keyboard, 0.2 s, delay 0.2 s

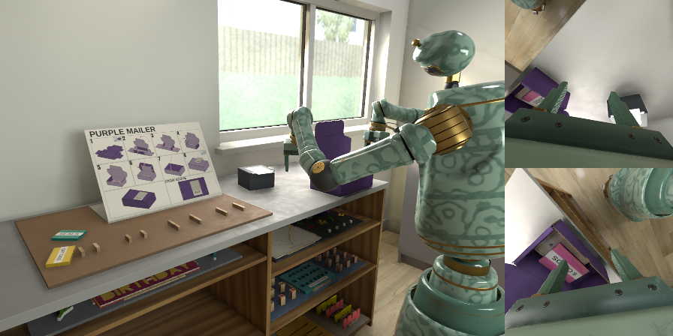R 500 297 1404, -13 99 -4, 27 0 -96, 79. L 179 309 1275, 6 94 34, -99 0 16, 76. Base. Camera 440, 0 23 97, 100 -1 0

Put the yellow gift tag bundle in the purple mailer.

B 19 25 1.2
